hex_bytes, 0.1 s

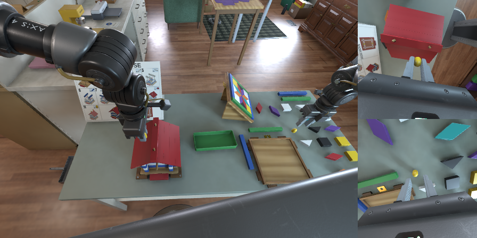R 605 621 423, 0 100 0, 100 0 -1, 31. L -119 447 260, 0 100 1, -1 1 -100, 18. Base. Head -12 54. Camera 691, 0 81 59, 100 0 0

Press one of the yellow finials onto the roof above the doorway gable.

800800800800800800B6E84186D840800800800EA7800800800800800
